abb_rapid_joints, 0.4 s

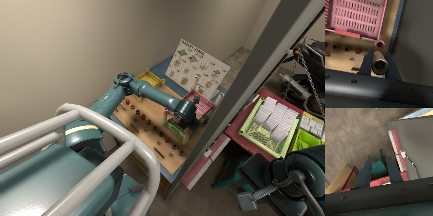R joints 132 41 -93 104 -52 106 -113, 359 -161 471, 0 0 -100, 0 100 0, 32. L joints 83 36 -75 112 -112 98 81, 475 125 260, 34 4 -94, 15 -99 2, 23. Torso joints 467. Base. Camera 140 -69 897, 37 44 -82, 81 -59 5
T_ROB_R: MoveAbsJ [131.9,41.2,-92.9,103.7,-52.4,105.8,-112.9], vmax, fine, tool0;
T_ROB_R: g_MoveTo 31.7;
T_ROB_L: MoveAbsJ [82.9,36.1,-75.5,112.5,-111.6,98.2,80.8], vmax, fine, tool0;
T_ROB_L: g_MoveTo 22.8;
Set_torso [467.3];
Set_base [0.0,0.0,0.0];

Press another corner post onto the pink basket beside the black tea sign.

T_ROB_R: MoveAbsJ [131.9,41.3,-92.9,103.7,-52.5,105.8,-113.0], vmax, fine, tool0;
T_ROB_L: MoveAbsJ [83.3,34.8,-75.5,107.5,-112.0,97.0,77.4], vmax, fine, tool0;
T_ROB_L: g_MoveTo 0.2;
Set_base [0.1,-0.1,0.0];
